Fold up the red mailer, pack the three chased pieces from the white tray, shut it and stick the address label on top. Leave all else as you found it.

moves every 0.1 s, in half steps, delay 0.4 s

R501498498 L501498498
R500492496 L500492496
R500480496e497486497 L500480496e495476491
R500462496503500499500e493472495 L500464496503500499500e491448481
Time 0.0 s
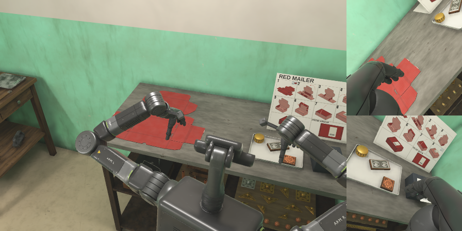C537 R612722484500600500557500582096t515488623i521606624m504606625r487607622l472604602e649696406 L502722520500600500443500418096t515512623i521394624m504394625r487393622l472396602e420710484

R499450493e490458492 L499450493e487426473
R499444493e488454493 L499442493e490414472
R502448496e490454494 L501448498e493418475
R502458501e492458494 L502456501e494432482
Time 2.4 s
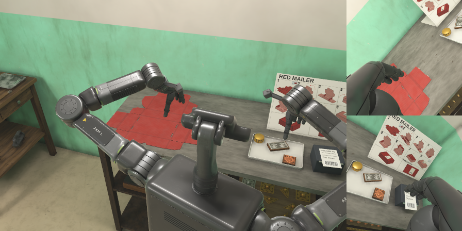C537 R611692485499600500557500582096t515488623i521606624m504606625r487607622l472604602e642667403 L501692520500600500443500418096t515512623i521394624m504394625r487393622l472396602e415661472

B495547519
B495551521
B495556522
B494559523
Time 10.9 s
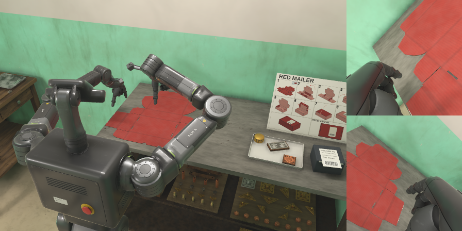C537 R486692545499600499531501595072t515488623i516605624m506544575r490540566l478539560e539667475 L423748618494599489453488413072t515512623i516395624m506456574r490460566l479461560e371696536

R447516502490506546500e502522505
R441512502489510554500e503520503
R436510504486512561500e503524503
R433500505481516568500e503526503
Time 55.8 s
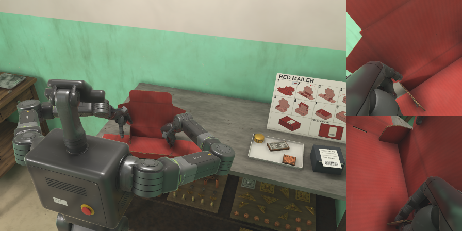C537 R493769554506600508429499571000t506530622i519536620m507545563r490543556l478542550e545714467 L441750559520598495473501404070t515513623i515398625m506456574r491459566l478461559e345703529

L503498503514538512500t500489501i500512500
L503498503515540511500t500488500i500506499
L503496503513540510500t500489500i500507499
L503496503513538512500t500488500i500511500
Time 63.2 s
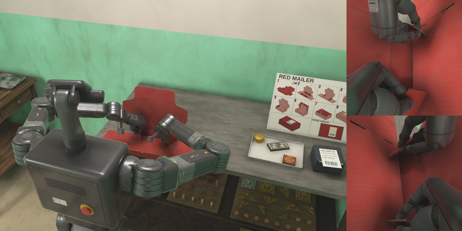C537 R486768556523596518439500579004t508524623i519540621m507545563r490543556l478542550e541715470 L453765568494595531403502475000t517460624i517449625m506455562r490457556l478458550e358702533

R506452496499502502500t505486500i497528502m500499507r500499503l500500505e511472500
R517468485493510512500t503486500i499524501m500499504r500497504l500499502
R530482475489518521500t500485501i499523501r500498503l500500502
R534488469487522527500t500484500i500520500m500501503
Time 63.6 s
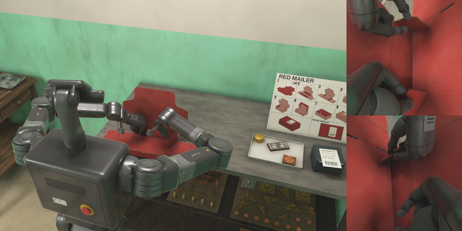C537 R487757555523596518439500580015t511519624i517554624m507544566r490543558l478541552e543711470 L453765568494595531403502475000t517460624i517449625m506455562r490457556l478458550e358702533

R534490469487522527500t500484499i500519500r500500502
R534492469487522527500i500516499r500501502l501499503
R534492471486524529500i500512498
R534492469484524528500l501500501
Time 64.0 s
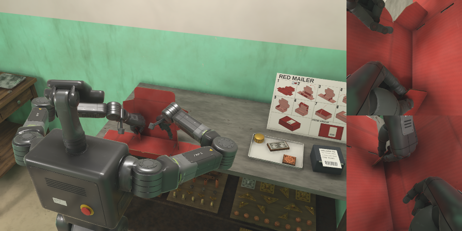C537 R490751551514598511447498585048t515501624i515584626m507543572r490539563l478540556e547707467 L453765568494595531403502476000t517460624i517449625m506455562r490457556l478458550e358702533

R533492468486524524500l500500501
R529494466490528520500
R526498468493532517500
R524502469496534509500
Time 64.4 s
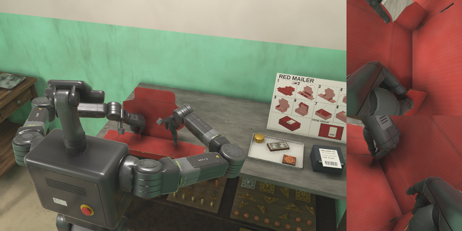C537 R497749544494600501464497593071t515488623i515604624m507544574r490540566l479539559e552707458 L453765568494595531403502476000t517460624i517449625m506455562r490457556l478458550e358702533

R519506469499536502500
R517506470500538500500 L500520496
R517506470500538500500e510494471
R518506471498538499500
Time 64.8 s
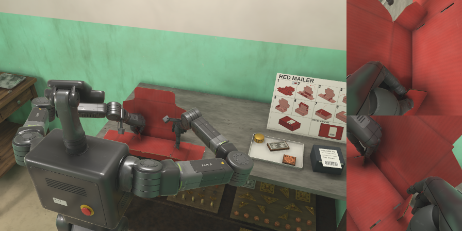C537 R501748537480598497482499598072t515488623i515606624m507544574r490540566l478539560e557707448 L453765568494595531403502476000t517460624i517449625m506455562r490457556l478458550e358702533

R518506473498534499500
R509504482500522500500
hold
R501500503
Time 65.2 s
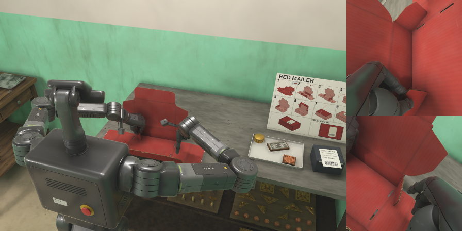C537 R506749529479598504513499599072t515488623i515606624m507544574r490540566l478539560e560707440 L453765568494595531403501476000t517460624i517449625m506455562r490457556l478458550e358702533

hold
hold
hold
hold
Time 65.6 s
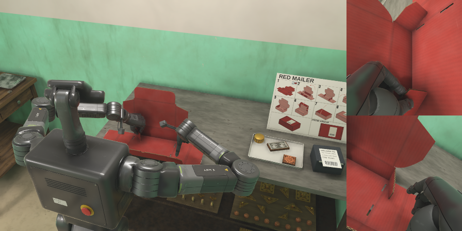C537 R508750526480598506527499596072t515488623i515606624m507544574r490540566l478539560e560707437 L453765568494595531403501476000t517460624i517449625m506455562r490457556l478458550e358702533

hold
R500502500
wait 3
R504526502
R506552502
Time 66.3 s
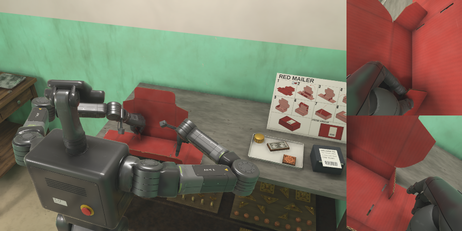C537 R507750526480598506526499596072t515488623i515606624m507544574r490540566l478539560e560707437 L453765568494595531403501476000t517460624i517449625m506455562r490457556l478458550e358702533

R503564503497502501500
R503558508
R507534525
R508512544
R506500554
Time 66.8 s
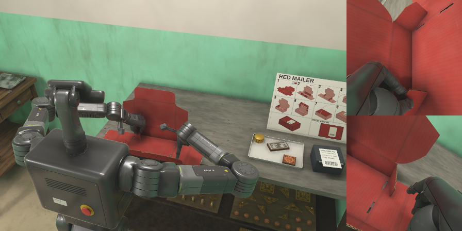C537 R508756526480598506526500596072t515488623i515606624m507544574r490540566l478539560e560709437 L453765568494595531403501476000t517460624i517449625m506455562r490457556l478458550e358702533

R502500557
R488500551t501502501e481506546
R472500542e480506544
R458502528t502503501e480510539
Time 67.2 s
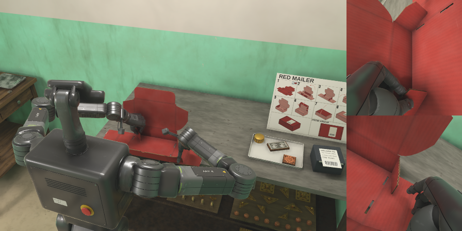C537 R509764531479598505527501596073t515486623i515606624m507544574r490540566l478539560e558713440 L453765568494595531403501476000t517460624i517449625m506455562r490457556l478458550e358702533

R450500516t502503501e479512535
R447500513t503502501
R445498512
R443500513
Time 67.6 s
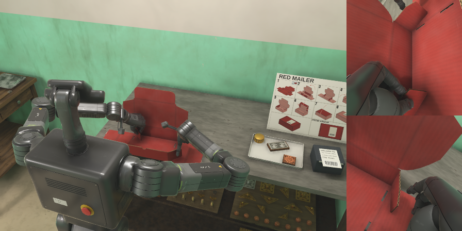C537 R507764542479598505527501596073t514487622i515606624m507544574r490540566l478539560e554714449 L453765568494595531403501476000t517460624i517449625m506455562r490457556l478458550e358702533

R439500512t505500500i504500500
R444500505i503502500
R452496495
R482480492t501498500
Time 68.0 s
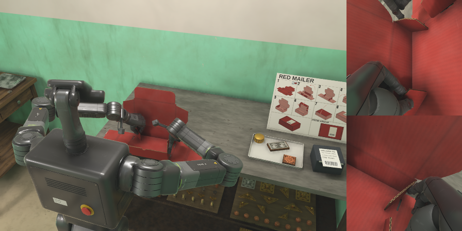C537 R497764545480598505528501596071t513489623i512605623m507544574r490540566l478539560e549717457 L453765568494595531403501476000t517460624i517449625m506455562r490457556l478458550e358702533

R511464494i501502500
R528458494t500498500e522470489
R533458494t499499500
R535460495500500500500i500501500
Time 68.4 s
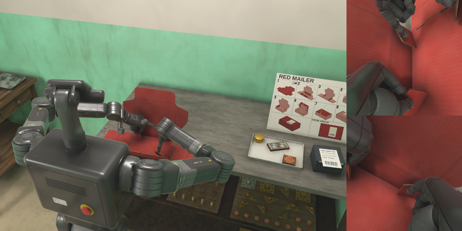C537 R484763546480598505527500596070t517490623i516605624m507544574r490540566l478539560e544720463 L453765568494595531403502476000t517460624i517449625m506455562r490457556l478458550e358702533

R533464494t498499500i499501500
R521478496
Rt499500500
R502500501
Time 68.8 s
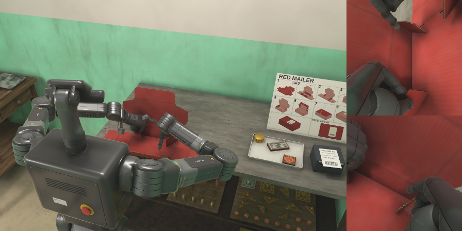C537 R488755544480598506527500596072t517488623i517605624m507544574r490540566l478539560e547715462 L453765568494595531403501476000t517460624i517449625m506455562r490457556l478458550e358702533

hold
hold
hold
R530494469509502495500t500503501i499497501
